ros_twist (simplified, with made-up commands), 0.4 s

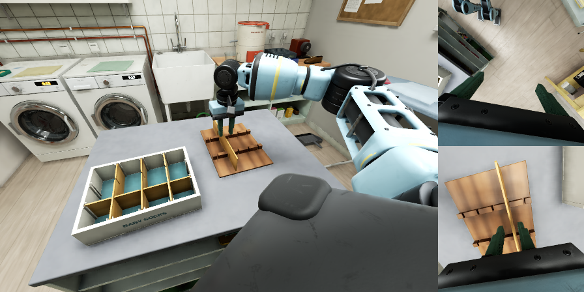R 517 -444 99, 1 0 -100, 46 89 0, 29. L 356 384 291, 0 0 -100, 0 100 0, 110. Base. Head -46 41. Camera 183 -61 468, 52 -55 -65, -72 -69 0

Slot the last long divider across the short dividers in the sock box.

right_twist: {linear: {x: 0.001, y: 0.005, z: -0.049}, angular: {x: -0.02, y: 0.02, z: 0.00}}
right_gripper: {position: 0.029}
left_twist: {linear: {x: 0.000, y: 0.000, z: 0.000}, angular: {x: 0.00, y: 0.00, z: 0.00}}
left_gripper: {position: 0.110}
cmd_vel: {linear: {x: 0.000, y: 0.000}, angular: {z: 0.000}}
head: {pan: 0.00, tilt: 0.00}
